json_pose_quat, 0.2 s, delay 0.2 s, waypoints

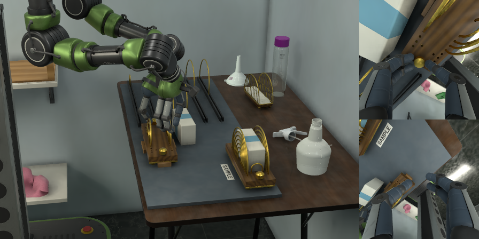R 404 -374 188, 0 0 -100, -64 -77 0, 28, tips 0 -23 145, 12 22 146, -12 22 146. L 397 -73 67, 0 1 -100, -86 -51 0, 22, tips 0 21 145, 12 -19 146, -12 -19 146. Base. Camera 180 -1815 888, 15 89 -43, 99 -17 1
{"right": {"position": [0.404, -0.374, 0.188], "rotation": [0.002, 0.940, -0.340, 0.000], "gripper": 0.028, "thumb": [0.000, -0.023, 0.145], "index": [0.012, 0.022, 0.146], "middle": [-0.012, 0.022, 0.146]}, "left": {"position": [0.397, -0.073, 0.067], "rotation": [0.003, -0.870, 0.492, 0.001], "gripper": 0.022, "thumb": [0.000, 0.021, 0.145], "index": [0.012, -0.019, 0.146], "middle": [-0.012, -0.019, 0.146]}, "base": [0.000, 0.000, 0.000]}

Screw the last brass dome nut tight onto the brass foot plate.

{"right": {"position": [0.404, -0.373, 0.188], "rotation": [0.003, 0.941, -0.337, 0.000], "thumb": [0.000, -0.024, 0.145], "middle": [-0.012, 0.023, 0.146]}, "left": {"position": [0.395, -0.073, 0.068], "rotation": [-0.002, -0.975, 0.224, 0.001], "middle": [-0.012, -0.018, 0.146]}, "base": [0.001, 0.000, 0.000]}
